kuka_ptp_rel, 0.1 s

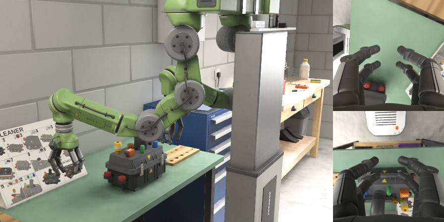R joints -54 -45 70 92 109 161 73, 241 25 1017, 0 0 -100, 0 100 0, 36, tips 18 -26 146, 18 26 146, -18 26 147, -18 -26 147. L joints 32 -9 47 74 123 144 -71, 422 410 962, 0 -1 -100, 95 31 0, 32, tips 18 24 146, 18 -24 147, -18 -24 147, -18 24 147. Torso joints 831. Base. Camera -581 1256 1480, 55 -80 -23, -83 -56 1

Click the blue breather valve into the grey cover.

END
